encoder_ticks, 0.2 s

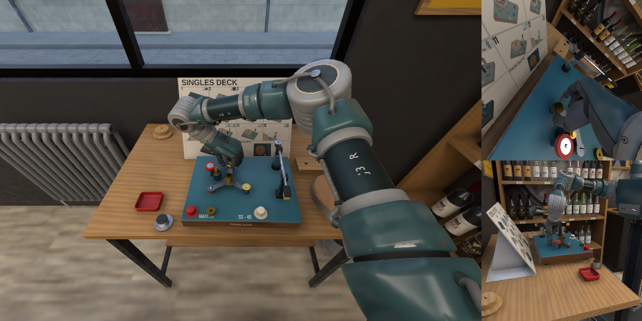R joints 102 14 -118 75 -83 105 -18, 566 -104 883, 0 0 -100, -29 -96 0, 18, tips 14 24 124, 15 70 125, 6 44 71, -10 41 63, -21 40 58. Torso joints 622. Base. Camera 133 -23 1346, 68 -18 -71, -26 -97 0
3213,2211,703,2904,1109,3243,1846,18,14,24,124,15,70,125,6,44,71,-10,41,63,-21,40,58,622,0,0,2048

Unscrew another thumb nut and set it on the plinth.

3178,2186,716,2755,1244,3297,2033,18,14,25,124,15,70,125,6,44,73,-10,41,65,-21,39,59,623,0,0,2048
